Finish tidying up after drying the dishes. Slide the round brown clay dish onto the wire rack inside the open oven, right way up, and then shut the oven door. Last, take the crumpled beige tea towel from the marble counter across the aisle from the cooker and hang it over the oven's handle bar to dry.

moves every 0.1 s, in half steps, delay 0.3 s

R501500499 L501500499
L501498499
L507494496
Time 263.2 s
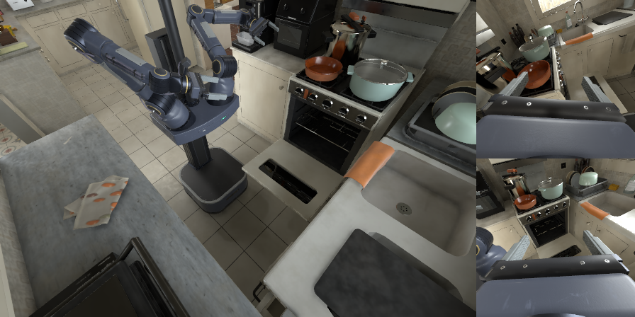C551 R479620440588537531532505405110e361571452 L543634590569528433428539443110e436602592

R499500499 L517486491499498499500e511486497
L528478488499496499500e518474492
L539470482499494499500e525468491
L550464476497494497500e532462489
L561460472497492497500e542454484
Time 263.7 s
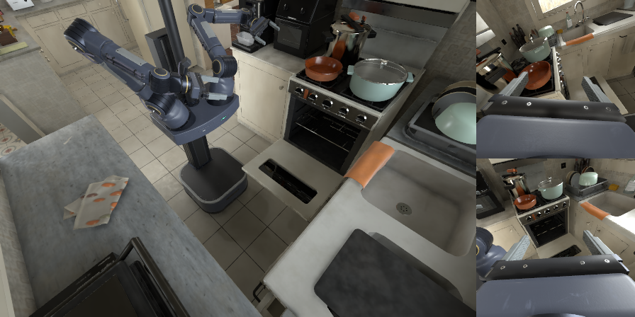C551 R479620440588537531532504405110e361571453 L546632589569527433429539442110e439599591

L571458468497490497500e550448478
L578460460496488499500e556444473
L582466456494486500500e560444468
L589470452493484502500e568442462
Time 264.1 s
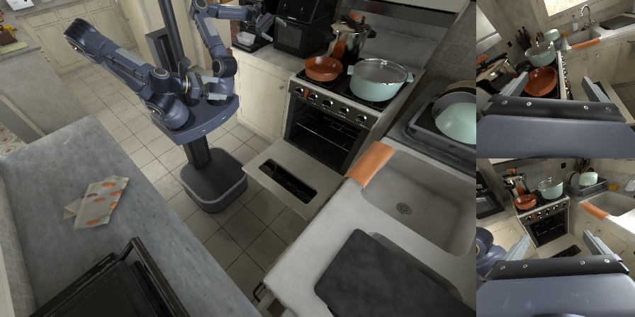C551 R479620440588537531532504405110e361571453 L557625584573525437432539437110e448590588

L592480449493482504500e572444455
L591492446496480507500e576448448
L587504445496478510500e577454441
L587518445496476513500e581458433
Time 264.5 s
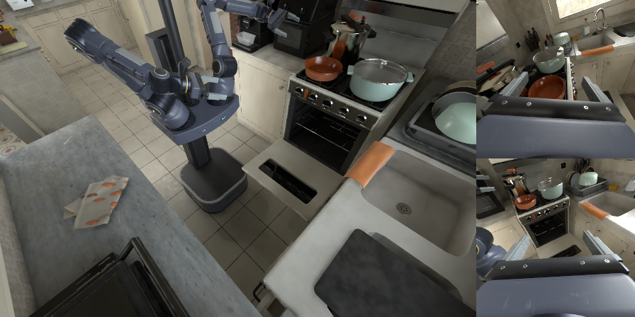C551 R479620440588537531532504405110e361571453 L578617573580524445440534428110e463577580

L580534446498474514500e582464429
L570546451499474516500e581472428
L562558454499474518500e578480425
L549568459501474520500e574488427
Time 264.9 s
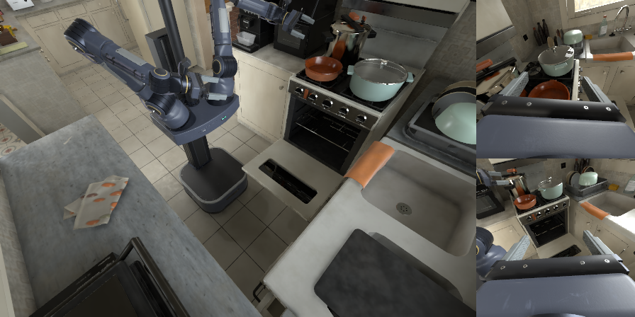C551 R479620440588537531532504405110e361571453 L595620563585529456449528419110e480568566

L538574465502474521500
L527576471504474523500
L518576475505476521500
L509574481505478518500
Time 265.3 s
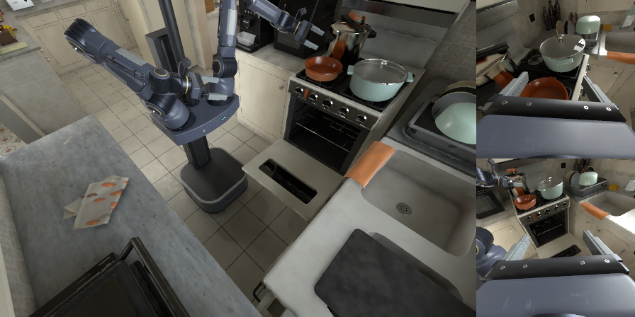C551 R479620439588537531532504405110e361571453 L608633553587541473462522410110e496565549

L502568486506480517500
L495558490505482515500
L494546492503486514500
L493536493503490511500
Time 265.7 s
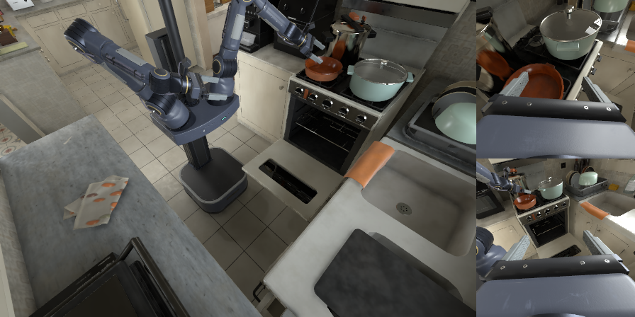C551 R479620439588537531532505405110e361571453 L611652548582556491476520405110e508566535

L494524497503492506500
L494512500
hold
L497500500501500501500
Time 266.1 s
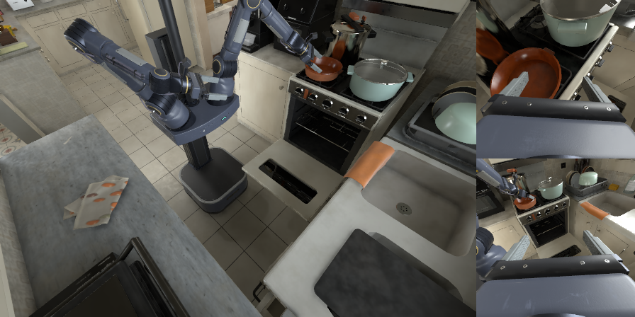C551 R479620439588537531532505405110e361571453 L611660547578562498482520404110e512568528

L499498501
L499498501
L501502501499500499460
L510514501497500500460
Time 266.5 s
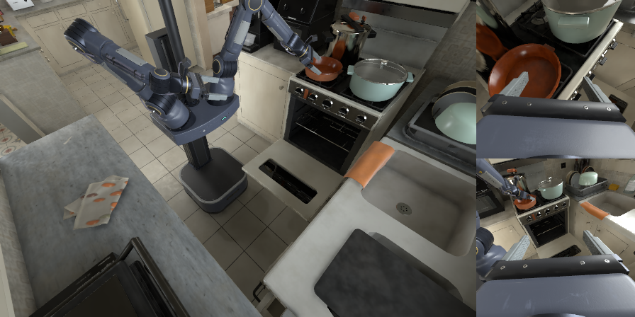C551 R479620439588537531532505405110e361571453 L610661547578563500483521404110e512569527

L518524501499500501460
L523528499500500500500
L523530499500500500460
L523530499500500500460
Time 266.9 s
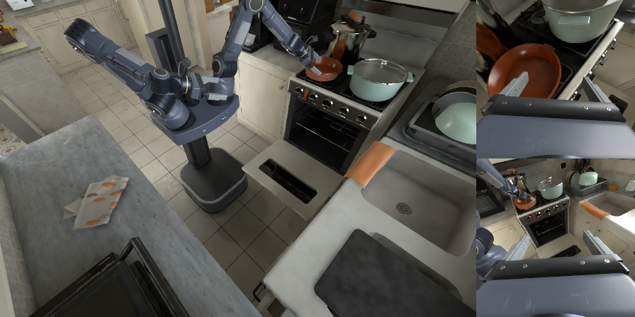C551 R479620439588537531532505405110e361571453 L612663547578563499483520404110e517571525

L523528499500500500467
L523528499
L521528501
L521526501
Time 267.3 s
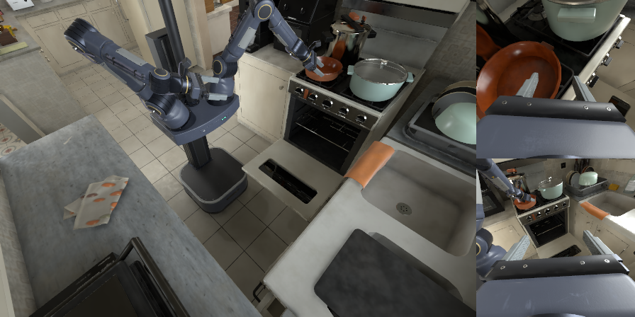C551 R479620439588537531532505405110e361571453 L617670547577563499483520404056e525577519

L518524501
L510512501
hold
hold
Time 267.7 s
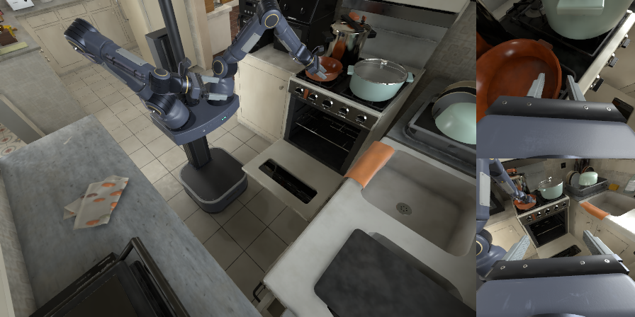C551 R479620439588537531532505405110e361571453 L623676546577563499483520404044e532583516

L497498500499500499460
L499498501499500499460
L499498501500500500460
L497498500500500500463
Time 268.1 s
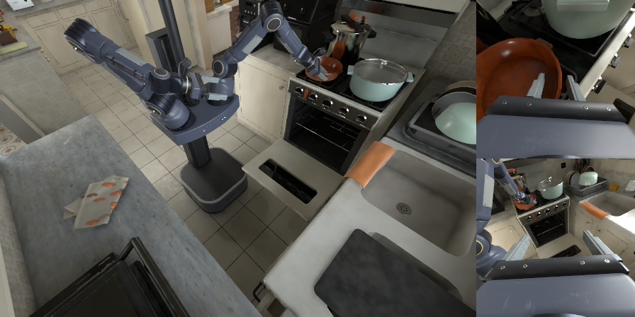C551 R479620439588537531532505405110e361571452 L623677546578563499483520404044e533584516

hold
hold
hold
hold
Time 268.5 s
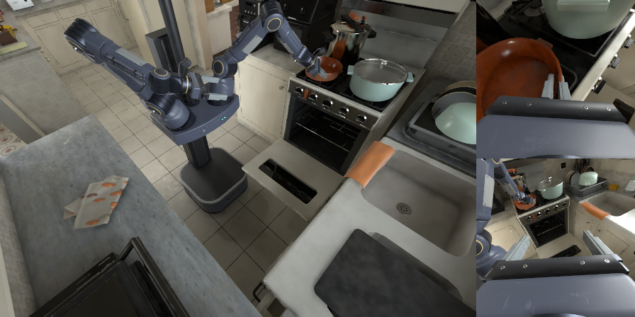C551 R479620439588537531532505405110e361571453 L623677546578563499483520404006e533584516

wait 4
L499470501501500499500
L499444501
L499424504506500497500
L496430504
L499452499
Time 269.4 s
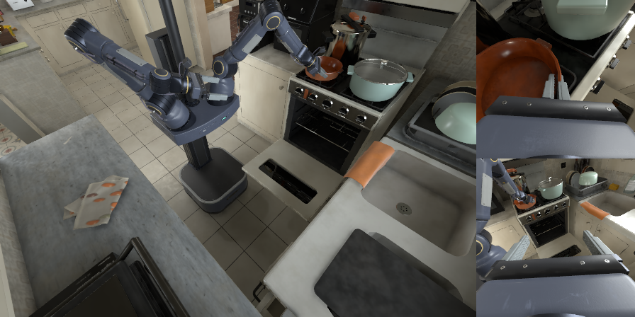C551 R479620439588537531532505405110e361571453 L623672546577563499483519403006e529580520

hold
hold
L499494504507500498500
L497492503
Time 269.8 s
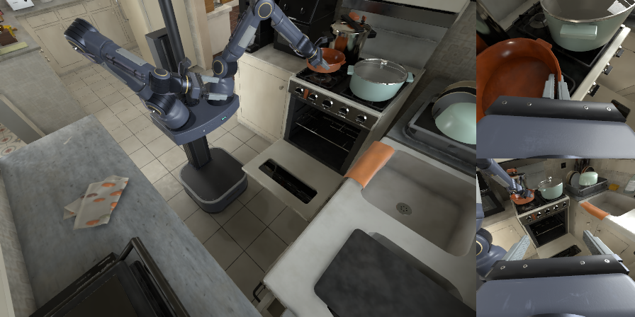C551 R479620439588537531532505405110e361571453 L623664546578563499483520403006e523575525

L497492500507500498500
hold
hold
hold
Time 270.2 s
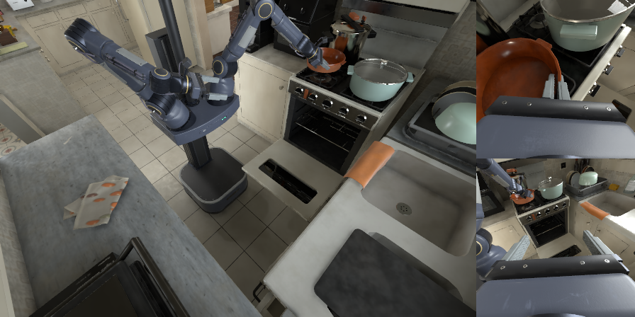C551 R479620439588537531532505405110e361571453 L623664547578563500483521404006e523575524

hold
L497492503
L497490503
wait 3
L481492479
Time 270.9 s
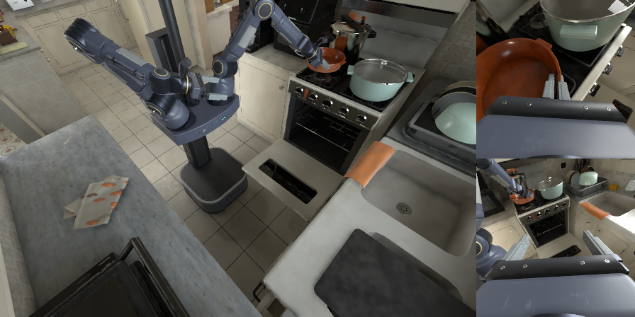C551 R479620439588537531532505405110e361571453 L623663547578563500483522404006e523575524

L463490455
L450490434
L442492424
L438492417504502498500
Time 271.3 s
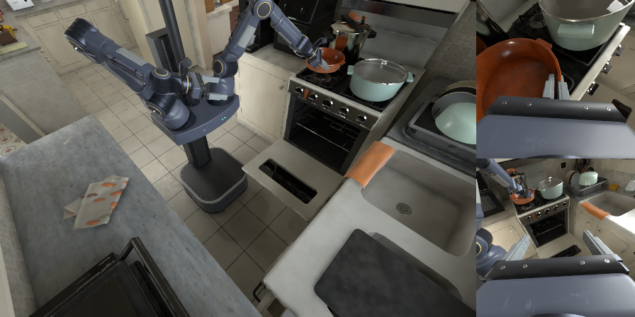C551 R479620440588537531532505405110e361571453 L620663542578563501483522404006e520573522

L439490419
L439490419
L440492417
L445494413504500498500
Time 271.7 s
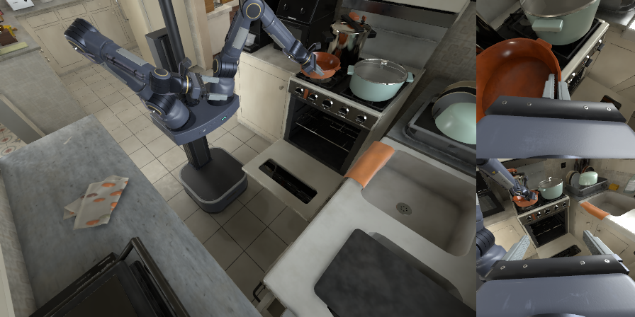C551 R479620439588537531532505405110e361571452 L607662525578563501484522404006e509570508

L453496413504496498500e436520419
L466498408504494498500e439528419
L474500402504494498500e445534424
L485500404504492498500e460532441
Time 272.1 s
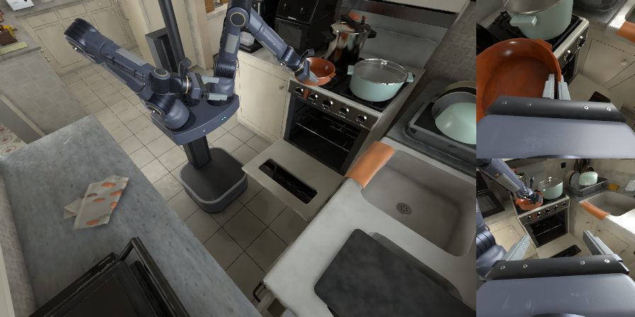C551 R479620439588537531532505405110e361571452 L596662507578563503486522404006e495571492

L491502407504490498500e473526459
L496500422504490496500e488520472
L498500441503494497500e495516479
L497500468e498510487
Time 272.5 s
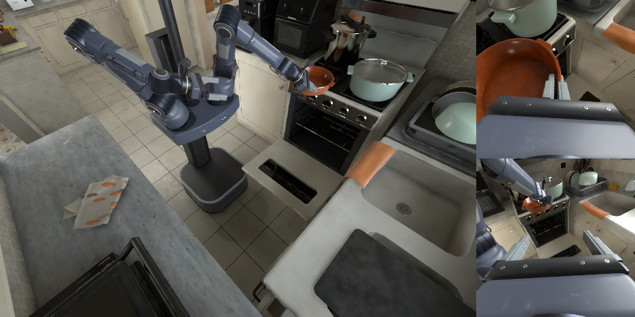C551 R479620439588537531532505405110e361571453 L592663483577563510494523403006e486577480

Le500504494
L497494503504500498500
hold
hold
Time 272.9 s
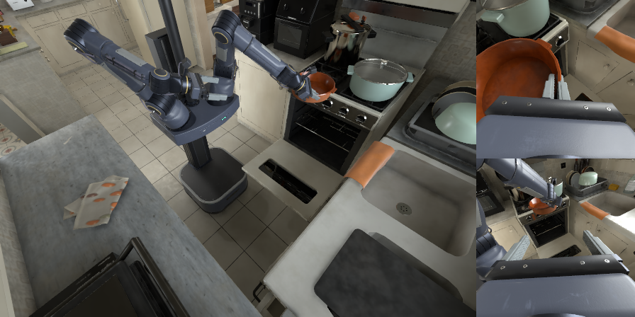C551 R479620439588537531532505405110e361571453 L592664477577563511496522403006e485579477

hold
hold
L499496504
L499498504
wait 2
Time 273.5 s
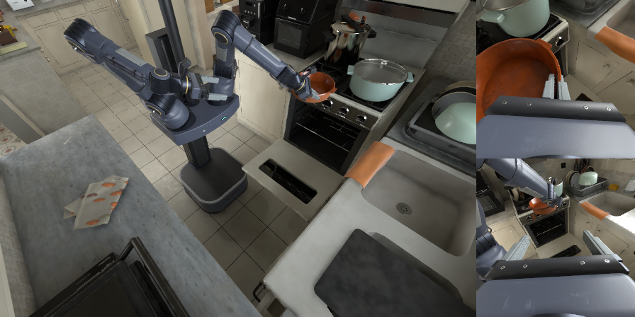C551 R479620439588537531532505405110e361571453 L592664477577562511496522402006e485579477

hold
R499500501
R499504501e501508499 L499502501e500504503
R499512501e500514500 L499508501e500512503
R499518501e500522500 L499514504e499520501
R499524501e500526500 L499520504e497526500
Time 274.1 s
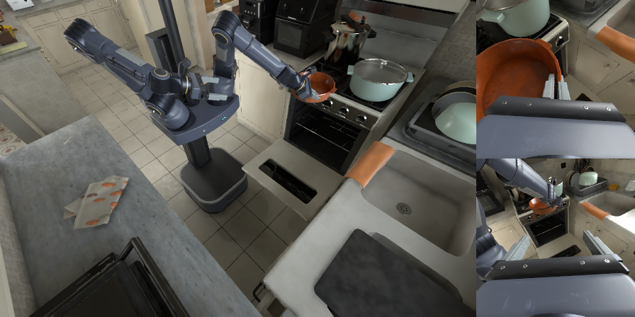C551 R479621439588537531532505405110e361571452 L592664477577562511496522402006e486579477

R497530503e500532500 L497528503e497534500
R499536501e500538500 L497534503e497538497
R499542501e501540499 L497538503e497544497
R499548501e503542497 L497546503e498548493
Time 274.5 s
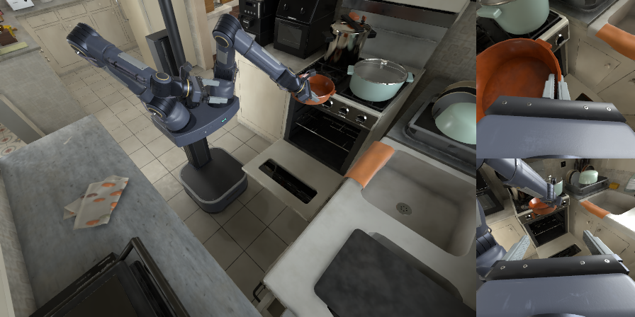C551 R479626439588537531532505405110e361577452 L592669477577562511496522402006e486585477

R499548501e504540498 L499546501e498548490
R497548503e504540498 L499544501e498548493
R497544503e501540499 L497540503506500500500e498544496
R499540501e501540499 L497536503e497542497
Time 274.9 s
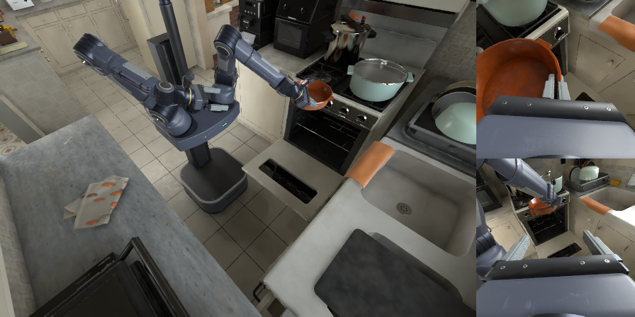C551 R479635439588537531532505405110e362586452 L592679477577562511496522402006e486595476

R499538501e501540499 L497536503e496542499
R499540501e501542499 L499538501e499542499
R499536501e500540500 L497534503e497540500
R499538501e500540500 L497534503e497540500
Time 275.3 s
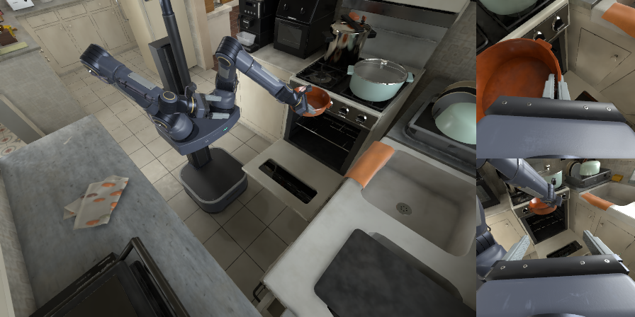C551 R479645439588537531532505405110e362595452 L592689477577563511496522403006e486604476

R499540501e500542500 L497536503e497542500
R499540501e500542500 L499538501e499542499
R499540501e500542500 L499536501e497542500
R497542503e500542500 L497538503e497544497
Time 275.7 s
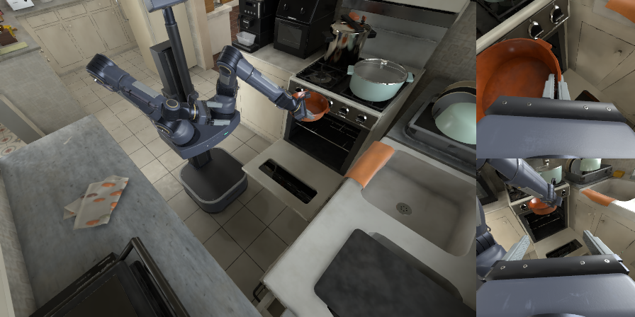C551 R479654439588537531532505405110e362604452 L592697477577563511496522403006e486613476

R497540503e500540500 L497536503e497542497
R499540501e501540499 L497538503e497542497
R499538501e501540499 L499536501e499542499
R499538501e501540499 L499536501e499542499
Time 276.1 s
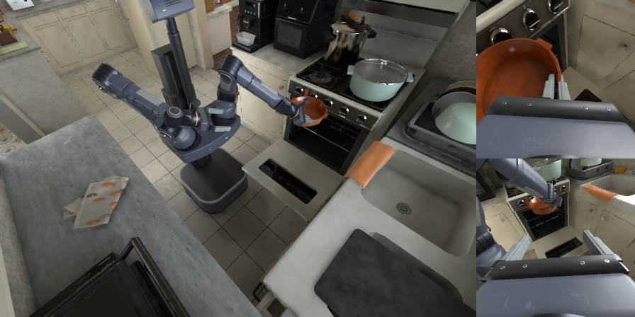C551 R479663439588537531532505405110e362613452 L592706477577563511496522403006e486622476

R499538501e500540500 L499534501e497540500
R499540501e500542500 L497536503e497542500
R499542501e501542499 L497538503e497544497
R499542501e501542499 L497538503e497544497
